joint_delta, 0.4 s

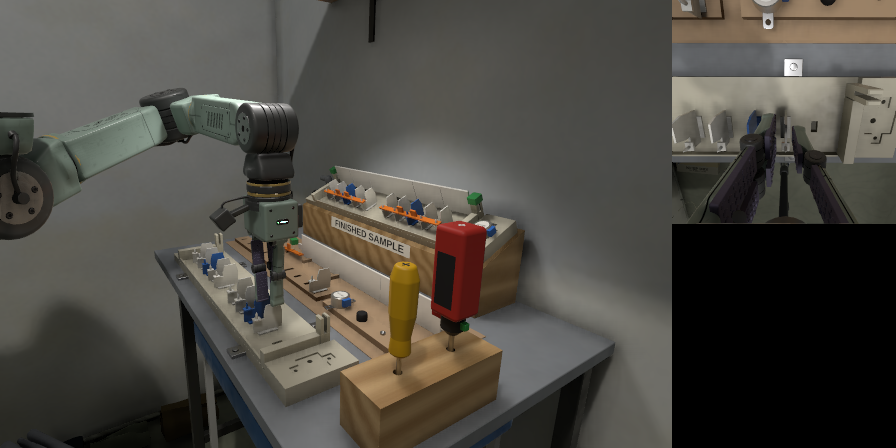R joints -37 106 83 128 73 86 93, 548 -179 78, 1 0 -100, -8 -100 0, 16. Torso joints 619. Base. Camera 276 -690 339, 59 76 -26, 79 -61 1

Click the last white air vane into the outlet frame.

R462489496408502536626504 B500500500
